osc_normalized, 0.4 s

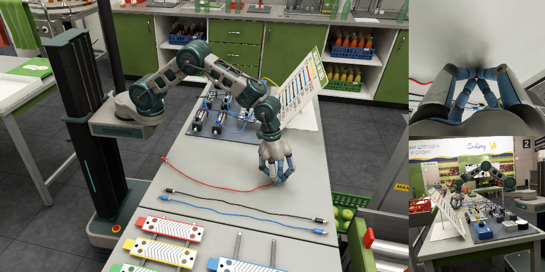R 705 -280 873, 26 -16 -95, 92 -25 30, 9, tips 0 -15 155, 15 0 155, 0 13 155, -14 0 155. Base. Camera 572 -1043 1584, -14 80 -59, 99 17 -1

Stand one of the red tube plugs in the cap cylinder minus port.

[0.059, -0.112, 0.007, 0.084, -0.134, -0.412, 1.00, 0.000, 0.000, 0.000, 0.000, 0.000, 0.000, 0.000, 0.000, 0.000, 0.000, 0.000, 0.000, 0.000, 0.000, 0.000]
